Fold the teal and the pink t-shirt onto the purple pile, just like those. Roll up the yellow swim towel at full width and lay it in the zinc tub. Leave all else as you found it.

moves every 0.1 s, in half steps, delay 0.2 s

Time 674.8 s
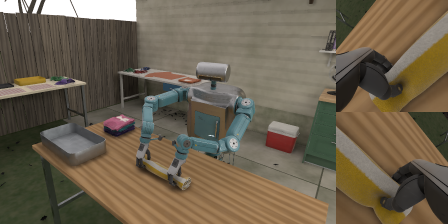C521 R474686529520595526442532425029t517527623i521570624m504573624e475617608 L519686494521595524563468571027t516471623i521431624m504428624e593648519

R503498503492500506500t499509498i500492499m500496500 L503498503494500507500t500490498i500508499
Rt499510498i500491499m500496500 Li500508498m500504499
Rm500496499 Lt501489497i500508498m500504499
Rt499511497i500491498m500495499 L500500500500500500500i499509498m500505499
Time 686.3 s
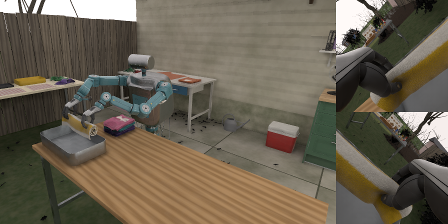C521 R328649614487598483441479422020t518531623i520566625m504566625e343603714 L373649577487598484564521574018t516468624i522435625m504435625e461636619

R497536512 L495534511
R497536510500502500500 L495536509
R498534508 L498536506499502502500
R500536506 L501536504
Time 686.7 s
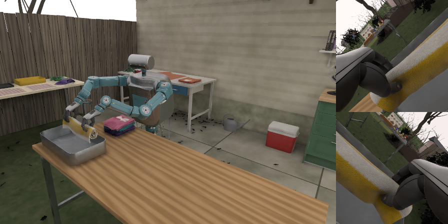C521 R327657616488598484441479422020t518531623i520566625m504566625e342607716 L372657580487598485565520573018t516468624i522435625m504435625e461640621

R501538502e500512500 L501536502
R501540502 L501538502
R502538501 L502538501
R502538501 L502538501
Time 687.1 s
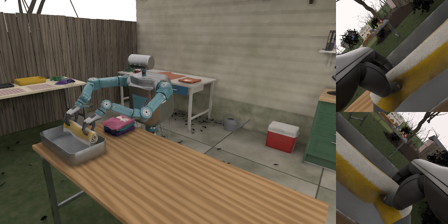C521 R327665617487598484440480423020t518531623i520566625m504566625e342610716 L372665581486598485565521573018t516468624i522435625m504435625e463644622

R500536500 L500536500
R496534499498500501500 L499534498
R495530494 L495532494498500501500
R491524489497500503500 L491526489497500503500
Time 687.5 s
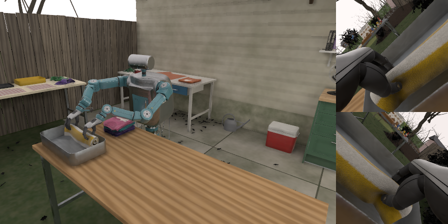C521 R328673617488598484440479423020t518531623i520566625m504566625e342615716 L372673581486598485565521573018t516468624i522435625m504435625e464647624

R488518484497500503500 L488520486497500503500
R489514486497500503500 L489512486497500503500
R490510491 L493508489497500503500
R495504494498500501500 L495504494
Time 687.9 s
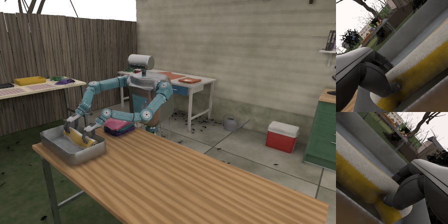C521 R326678615486597482440477423020t518531623i520566625m504566625e344618713 L370678578485597483565523573018t516468624i522435625m504435625e462648625

hold
hold
hold
hold
